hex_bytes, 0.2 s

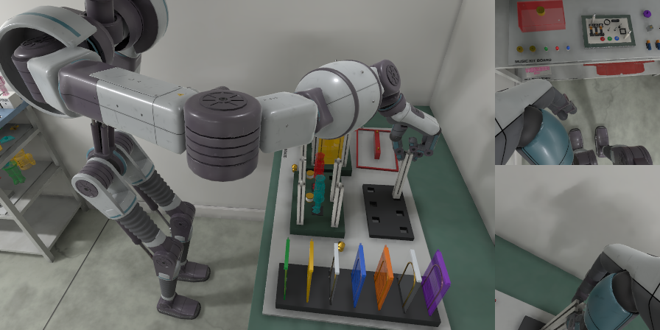R 391 603 701, 3 100 -1, 97 -3 -26, 4, tips 21 38 152, 24 70 155, 9 54 88. L -204 848 1010, -63 66 -41, -71 -71 -4, 119, tips 21 14 152, 30 -130 154, 6 -130 154. Base. Camera 1635, -5 65 76, 100 7 0

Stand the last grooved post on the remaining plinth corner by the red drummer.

855666753800800800FFF80B80980C8008008008008027E0800800800800800800000800800800800800800800800800800800800
